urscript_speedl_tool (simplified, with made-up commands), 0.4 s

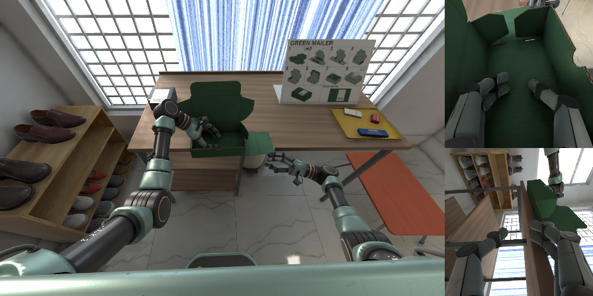R 209 609 399, -96 0 30, 1 -100 1, 35, tips 0 -27 145, 12 26 146, -12 26 147. L -30 538 459, 70 71 4, -10 15 -98, 31, tips 0 25 146, 12 -24 146, -12 -23 147. Base. Head -2 52. Camera 1341, 0 79 62, 100 0 0

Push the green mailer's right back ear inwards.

right: speedl(in_tool([-0.025, -0.001, 0.010, 0.01, 0.00, -0.01]), a=5)
right: rq_move(183)
right: set_thumb([0.000, 0.000, 0.000])
right: set_index([0.000, 0.000, 0.000])
right: set_middle([0.000, 0.000, 0.000])
left: speedl(in_tool([0.000, 0.000, 0.000, 0.00, 0.00, 0.00]), a=5)
left: rq_move(187)
left: set_thumb([0.000, 0.000, 0.000])
left: set_index([0.000, 0.000, 0.000])
left: set_middle([0.000, -0.002, -0.002])
set_base([0.000, 0.000, 0.000])
set_head([0.00, 0.00])
